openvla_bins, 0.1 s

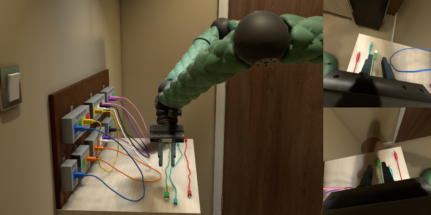R 34 69 1628, 2 66 75, 100 0 -3, 26. L 16 173 1119, -2 90 -43, -100 -1 3, 26. Base. Camera 1300, 0 -98 -20

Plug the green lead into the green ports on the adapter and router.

129 131 130 128 128 128 61 128 132 127 128 128 128 61 128 128 128
